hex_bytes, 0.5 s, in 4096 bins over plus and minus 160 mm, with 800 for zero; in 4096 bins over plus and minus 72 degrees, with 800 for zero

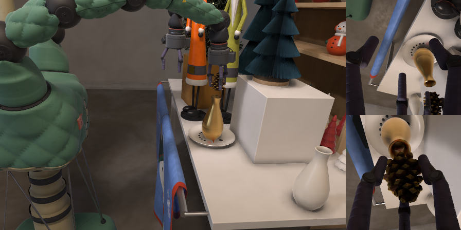R 199 285 993, 11 99 7, 81 -14 57, 51. L 18 256 1115, 0 100 0, 51 0 86, 79. Camera 538, 2 40 92, 100 -5 0

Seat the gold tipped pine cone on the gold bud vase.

82B80781080080080097F800800800800800800389
